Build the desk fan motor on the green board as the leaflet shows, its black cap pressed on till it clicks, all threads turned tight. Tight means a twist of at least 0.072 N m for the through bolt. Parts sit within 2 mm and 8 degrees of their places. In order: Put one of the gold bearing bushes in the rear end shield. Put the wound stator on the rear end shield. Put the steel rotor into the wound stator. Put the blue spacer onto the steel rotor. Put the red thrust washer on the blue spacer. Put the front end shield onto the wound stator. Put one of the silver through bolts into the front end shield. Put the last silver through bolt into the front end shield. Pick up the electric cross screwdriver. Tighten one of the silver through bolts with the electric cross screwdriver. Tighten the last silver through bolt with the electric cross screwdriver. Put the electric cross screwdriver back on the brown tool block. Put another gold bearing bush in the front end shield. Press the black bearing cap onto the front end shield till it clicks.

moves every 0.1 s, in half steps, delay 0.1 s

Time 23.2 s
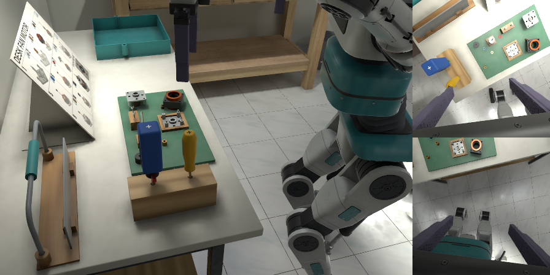C537 R555583506500600500510500600128e570528579 L496591428500600500510500600128e556536384

hold
B501500503
B503500511
B507500522
B510500534
L499502497 B513501544
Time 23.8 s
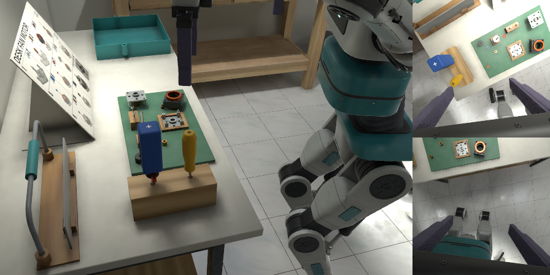C537 R552583503500600500505500600128e565528577 L497591422500600500505500600128e558536382

R499500497 B516501552
L502500496 B519501559
B520501566
B521501572
B523502575
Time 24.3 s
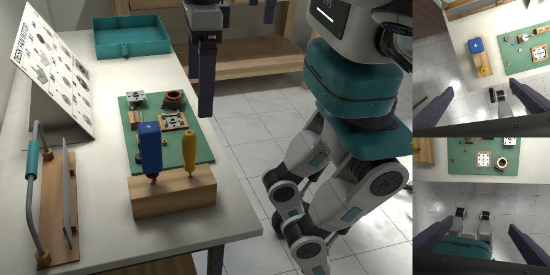C537 R540583485500600500483500598128e537528561 L504591394500600500483500598128e572536369

B524502576
B523502576
B522501575
B521501572
B520501567
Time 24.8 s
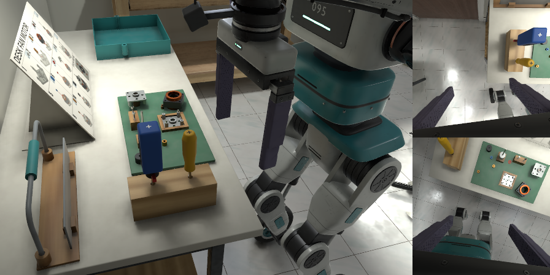C537 R531583458500600500455500589128e506528531 L523591361500600500455500589128e594536357

B519501561
B516501553
B513501544
B511501535
L499500502 B508500525
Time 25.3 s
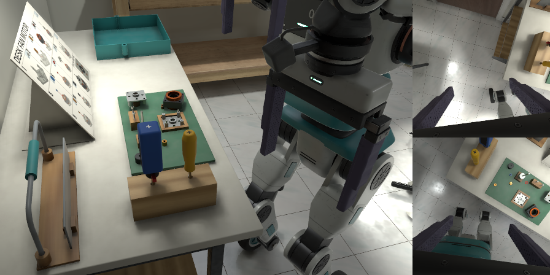C537 R529583439500600500437500578128e489528502 L541591342500600500437500578128e614536352

R499500502 L497500501 B504500513
L496498503
hold
hold
hold
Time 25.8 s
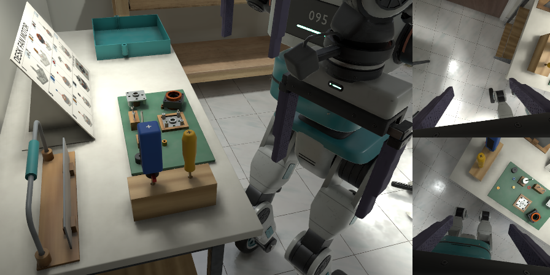C537 R529583436500600500435500576128e486528496 L544591339500600500435500576128e617536352

R493510501500502500460
R482524505500504500460
R466546506500508500460
R454564509500512500460
R446576512500514500460e471540533
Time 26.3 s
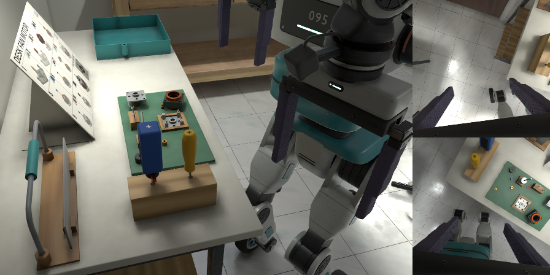C537 R523590437500600500438500579094e483532498 L544591339500600500435500576128e617536352

R440582514500516500460e472542535
R439584513500516500462e473546534
R439584513500516500500e476546531
R439584511499516502500e479546530
R439584511499516502500e482548529 L500500500
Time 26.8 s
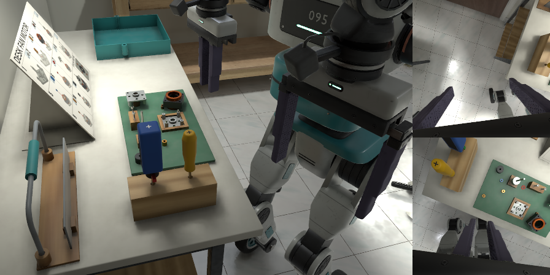C537 R507613440501600500451500587028e475544507 L544591339500600500435500576128e617536352

R440584514500516500500e486544529
R439584513500516500500
R439584513499516502500
R441584512499516502500
R444578511499516502500
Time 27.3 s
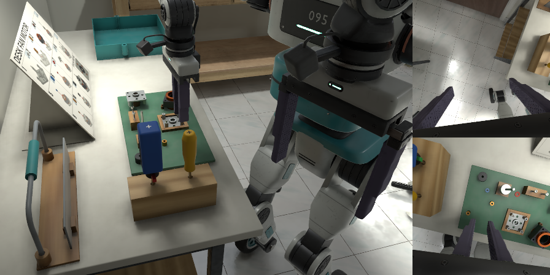C537 R490637444501600500465500594028e471557515 L544591339500600500435500576128e617536352

R450568512501514503500
R465550508501508503500
R481532502499504502500
R493516501
hold
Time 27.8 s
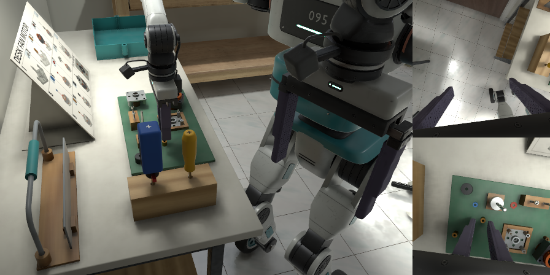C537 R480652445500600500473500596028e470565517 L544591339500600500435500576128e617536352

R500500500500500500500
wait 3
R500500500500502500500
R500502500500518500500e501494498
R499506502500536500500
R499508502500552500500
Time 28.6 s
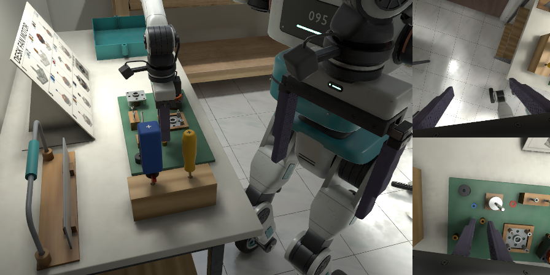C537 R480652446500600500483500599028e470565517 L544591339500600500435500576128e617536352

R499510502500562500500
R499510502500566500500
R499512502500564500500
R499520502500540500500e499502497
R499524502500516500500
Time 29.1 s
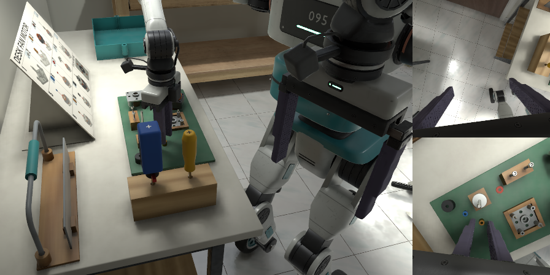C537 R480656446500600500539499592028e470567517 L544591339500600500435500576128e617536352

R499516502
hold
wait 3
R500500500500500500472
hold
hold
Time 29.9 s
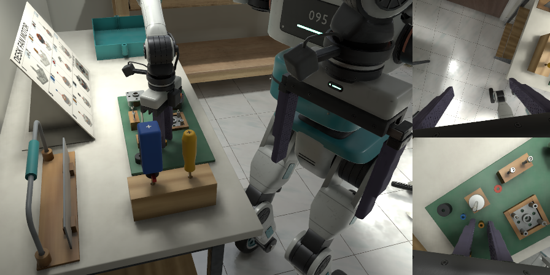C537 R480658446500600501542499591028e469567517 L544591339500600500435500576128e617536352

hold
hold
hold
R500492500
R500480500
R502464505500498500500
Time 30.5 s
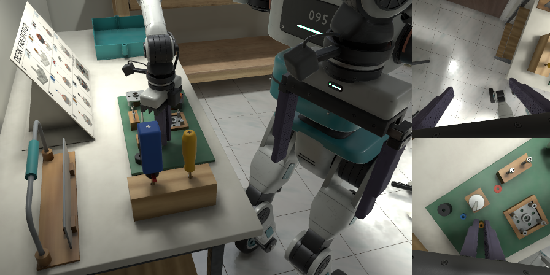C537 R480657446500600501542499591013e469567517 L544591339500600500435500576128e617536352

R503446512500496500500
R505442531500480500500
R507456554500456500500
R510472571500440500500
R512482581501436498500
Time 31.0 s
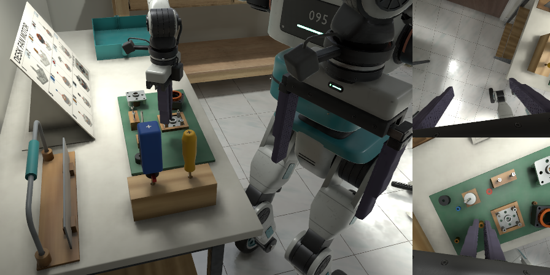C537 R481644455500600499519501598013e471563527 L544591339500600500435500576128e617536352

R512498577503440499500
R509514564502450501500
R506526543502466501500
R503530521501484498500
R503522508501494498500
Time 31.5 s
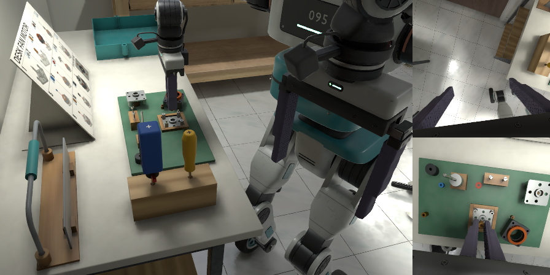C537 R484647472500600499474500597013e478568546 L544591339500600500435500576128e617536352

R501510503
hold
hold
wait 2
R498510499e499494497
R498520499
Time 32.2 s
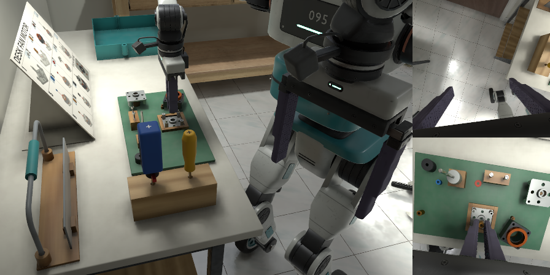C537 R484649473500600500473500596013e478569547 L544591339500600500435500576128e617536352

R498524499
R500526500
R500522500
R500516500
R500508500
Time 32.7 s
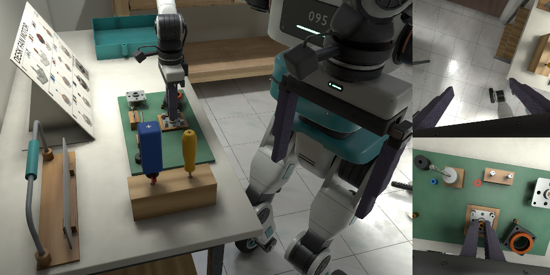C537 R484655473500600500473500596013e478570545 L544591339500600500435500576128e617536352

hold
hold
R500504500
R500510500
hold
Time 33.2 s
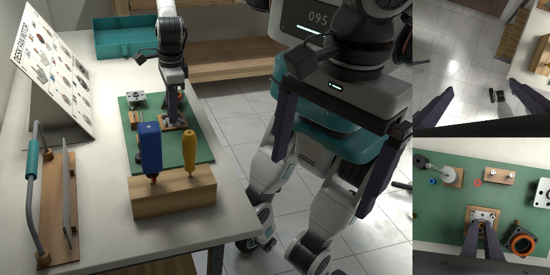C537 R484657472500600500473500596013e477570545 L544591339500600500435500576128e617536352

hold
R498502499502500501540
R498502499500502500540
R500502500500500500540
R500500500500500500540
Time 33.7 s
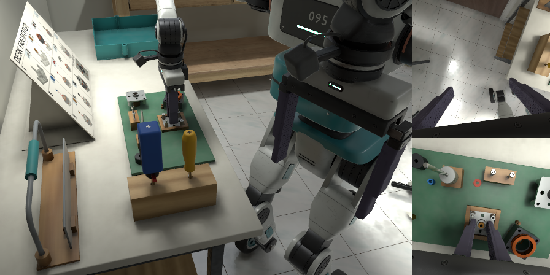C537 R484658472500600500474500596036e477570545 L544591339500600500435500576128e617536352

R500500500500500500523
hold
hold
hold
R500498500
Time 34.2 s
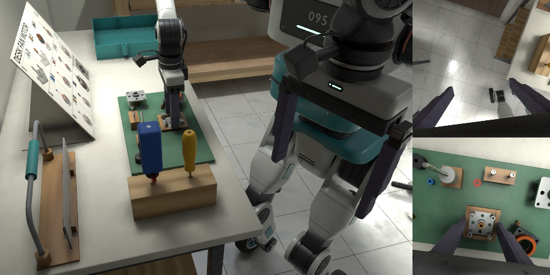C537 R484658472500600500473500596070e477570545 L544591339500600500435500576128e617536352

R500486500
R500472500
R501460507500502500500
R500454518500508500500
R500464542500520500500
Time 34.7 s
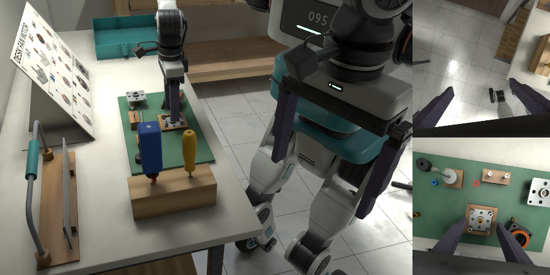C537 R484651474500600500475500597070e478569547 L544591339500600500435500576128e617536352

R499480571500534500500
R500488584500540500500
R501492582500538500500
R499494562503528499500
R497496539503518499500
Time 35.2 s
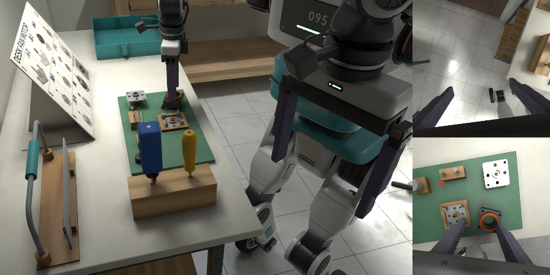C537 R483646493500600499506501600070e493576566 L544591339500600500435500576128e617536352

R499498517
R500500504502502501500
hold
hold
hold
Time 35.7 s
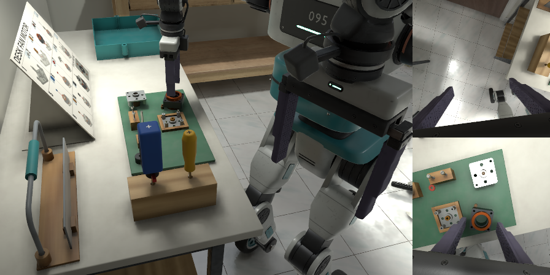C537 R483645496500600500512500599070e497578570 L544591339500600500435500576128e617536352

R500510500
R500522500
R502538501
R500548500
R500542500
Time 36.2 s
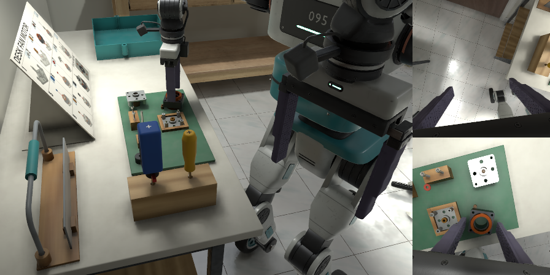C537 R483652496500600500512500599070e497578570 L544591339500600500435500576128e617536352

R500528500
R500514500
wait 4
R500500500500500500460
R500500500500500500460
R500500500500500500460
hold
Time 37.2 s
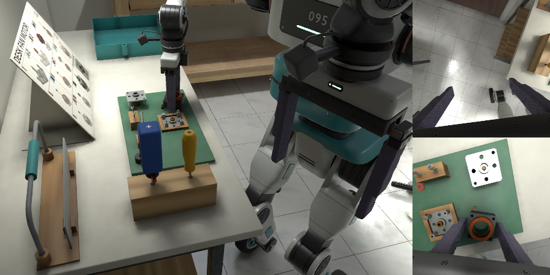C537 R483657496500600500512500599070e496577569 L544591339500600500435500576128e617536352

hold
R500500500500500500490
R500494500500500500490
R500486500500500500490
R501472489500496500500
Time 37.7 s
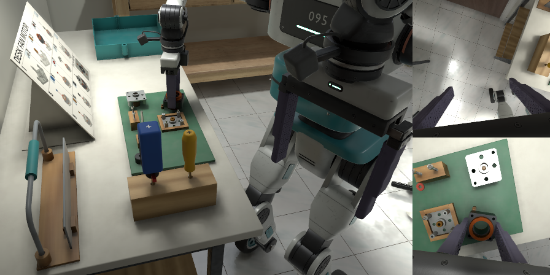C537 R483657496500600500512500599058e496577569 L544591339500600500435500576128e617536352

R501458474500488500500
R501456452500478500500
R500466431500468500500
R499478422500464500500e438462426
R502488426498466499500e448462424
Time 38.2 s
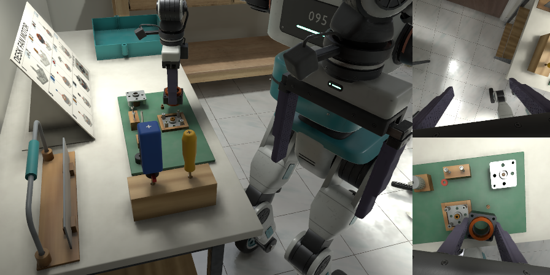C537 R483648486500600500496500600058e488574561 L544591339500600500435500576128e617536352

R501492443498474499500
R500494462498482499500
R501496480498490499500
hold
R501498498
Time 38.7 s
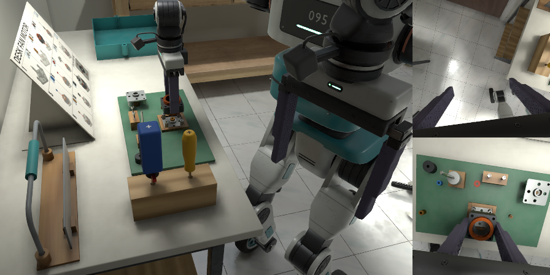C537 R484646473501600500474500596058e479567547 L544591339500600500435500576128e617536352

hold
hold
hold
R500506500501500503500
R500516500
R502520501500498500500
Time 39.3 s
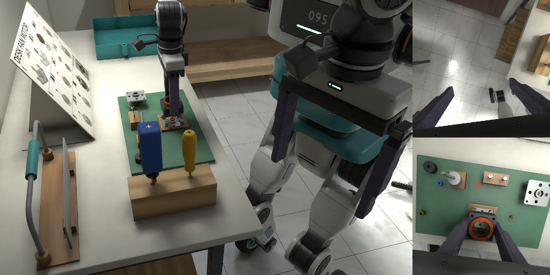C537 R484648472500600500474500596058e478567547 L544591339500600500435500576128e617536352

R499520502
R500522500
R500522500
R500512500
hold
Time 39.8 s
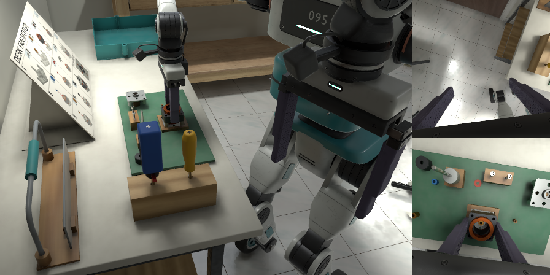C537 R484654473500600500473500596058e478569546 L544591339500600500435500576128e617536352

hold
R502502501500500500510
hold
hold
hold
R500494500
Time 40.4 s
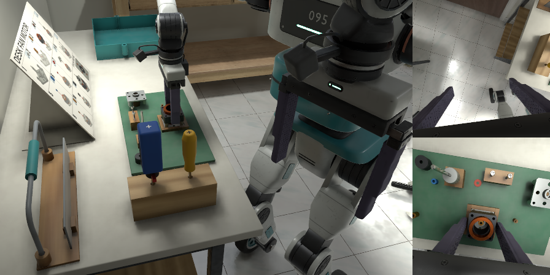C537 R484654473500600500473500596068e478569545 L544591339500600500435500576128e617536352

R500482500
R497466496
R495452493
R485448480
R472454458e484470459
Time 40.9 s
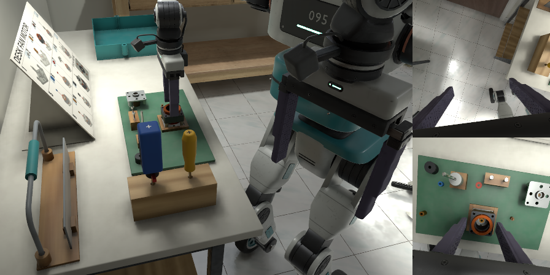C537 R483646471500600500473500596068e478568546 L544591339500600500435500576128e617536352

R458458440e478466439
R451458430e479468432
R452458428
R456460435
R465468448
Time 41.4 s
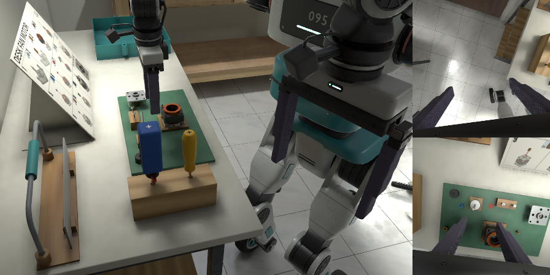C537 R471634454500600500473500596068e473560530 L544591339500600500435500576128e617536352

R476480466
R486488482
hold
hold
R500500500500502500500
hold
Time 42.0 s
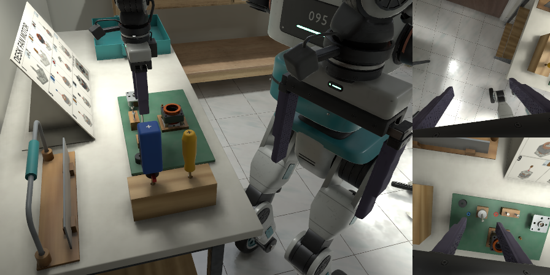C537 R466629448500600500473500596068e472557522 L544591339500600500435500576128e617536352

hold
hold
R499510502500500500460
R496520503
R496534503
